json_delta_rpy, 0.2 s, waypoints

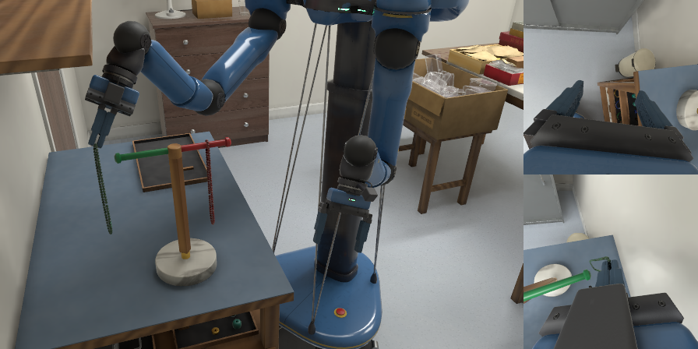R 798 -85 368, 63 13 -77, 68 -58 46, 5. L 450 297 85, 49 10 -87, 61 -75 25, 94. Base. Camera 1244 710 777, -67 -55 -50, -63 78 0

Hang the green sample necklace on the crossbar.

{"right": {"position": {"x": -13.6, "y": 11.4, "z": -3.9}, "grip": 0.01}, "left": {"position": {"x": -0.1, "y": -0.1, "z": 0.0}}, "base": {"forward": 0.2, "left": 0.0, "turn_left": 0.0}}
